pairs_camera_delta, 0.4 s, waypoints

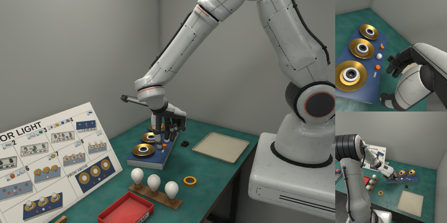R -11 116 998, 1 92 39, 46 -35 82, 56, tips 21 28 177, 34 105 178, 9 105 178, -14 57 94, -30 56 85. Base. Camera 594, -1 -93 -37

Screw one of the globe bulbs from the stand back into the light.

position x=+22 y=+52 z=-134 rotation rx=-1.0 ry=-17.8 rz=-8.0 grip=+1 thumb thumb_x=-1 thumb_y=+0 thumb_z=+0 index index_x=+0 index_y=+0 index_z=+0 middle middle_x=+0 middle_y=+0 middle_z=+0 ring ring_x=+0 ring_y=-1 ring_z=-1 little little_x=+0 little_y=-1 little_z=+0 | base forward=+0 left=+0 turn_left=+0.0
